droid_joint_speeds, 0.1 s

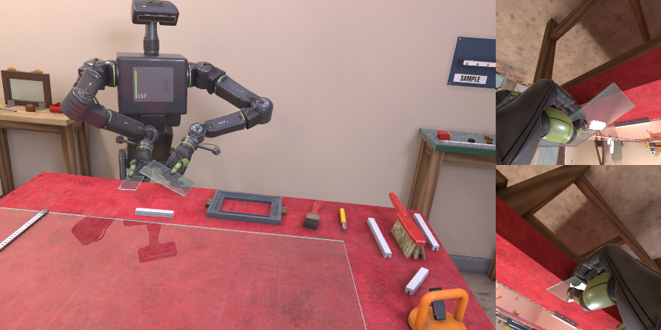R joints 81 13 -126 120 25 -103 -42, 432 -113 0, 96 -29 0, 0 -2 -100, 6, tips 16 35 124, 21 58 125, 3 56 126, -12 53 121, -28 53 108. L joints 67 42 -99 118 11 -40 -89, 495 22 33, 87 -49 2, 15 31 94, 0, tips 16 -40 124, 19 -52 125, 4 -52 125, -13 -51 121, -25 -50 109. Torso joints 349. Base. Camera 1867 -165 593, -89 30 -35, 30 95 7

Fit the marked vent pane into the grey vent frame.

[-0.06, -0.08, 0.02, 0.07, 0.01, -0.16, 0.07, 0.82, -0.002, 0.016, 0.000, 0.000, 0.000, 0.000, 0.000, -0.011, 0.003, 0.000, 0.021, -0.001, 0.000, 0.000, 0.000, 0.17, -0.03, -0.12, 0.06, 0.07, -0.27, -0.20, 1.00, 0.001, 0.011, 0.010, 0.000, 0.000, 0.000, 0.000, 0.000, 0.000, 0.000, 0.000, 0.000, 0.000, 0.000, 0.000, 0.000, 0.000, 0.000, 0.00]
